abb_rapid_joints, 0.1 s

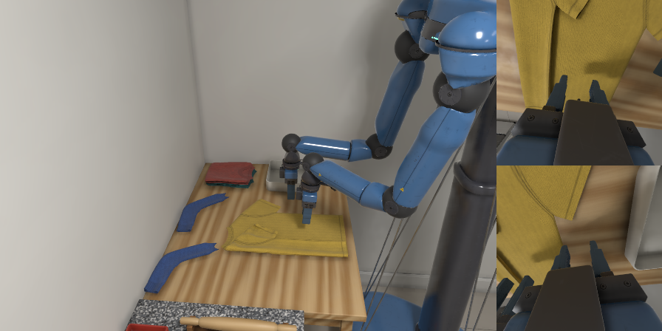R joints 1 5 93 1 -98 -1, 466 -217 67, 0 2 -100, 0 -100 -2, 40. L joints -41 9 88 -3 -94 41, 407 -59 71, 8 0 -100, 0 -100 0, 44. Torso joints 759. Base. Camera 443 1123 937, 13 -87 -48, -99 -12 -5
T_ROB_R: MoveAbsJ [0.8,4.8,92.8,1.0,-97.8,-0.7], vmax, fine, tool0;
T_ROB_R: g_MoveTo 39.9;
T_ROB_L: MoveAbsJ [-41.5,9.2,88.0,-2.8,-93.6,41.1], vmax, fine, tool0;
T_ROB_L: g_MoveTo 44.2;
Set_torso [759.2];
Set_base [0.0,0.0,0.0];

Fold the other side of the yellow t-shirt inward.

T_ROB_R: MoveAbsJ [1.4,12.3,82.5,0.5,-94.9,-1.3], vmax, fine, tool0;
T_ROB_R: g_MoveTo 42.9;
T_ROB_L: MoveAbsJ [-45.1,7.8,89.1,-0.5,-96.0,44.9], vmax, fine, tool0;
T_ROB_L: g_MoveTo 41.2;
Set_base [-0.1,-0.1,0.0];
